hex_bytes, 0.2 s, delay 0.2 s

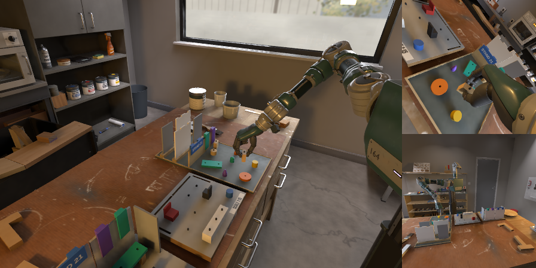R 197 567 856, 0 100 0, -100 0 7, 12, tips 15 34 124, 23 61 125, 7 60 125, -10 42 56, -22 41 51. Base. Camera 656, 1 49 87, 100 -2 0

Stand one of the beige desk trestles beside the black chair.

8DBA0481C7FB802535FFF800800800800800800800800800800800800800800800800800800
